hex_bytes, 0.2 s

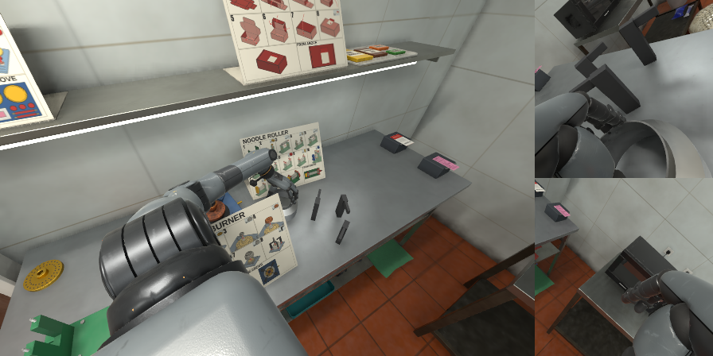R 567 183 -84, 0 100 0, 81 0 58, 96, tips 17 -13 122, 29 106 123, 6 107 125, -18 107 121. L 61 683 601, 3 100 0, -99 3 14, 96, tips 17 12 122, 29 -105 124, 6 -107 124, -17 -101 122. Base. Head 54 43. Camera 768, 0 68 73, 100 0 0

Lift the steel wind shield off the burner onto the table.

80080080080080080000080080080080080080080080080080080080080180B84F8008008001837F17FC7FE80D8008007F37FF7FB800800800800800800800800
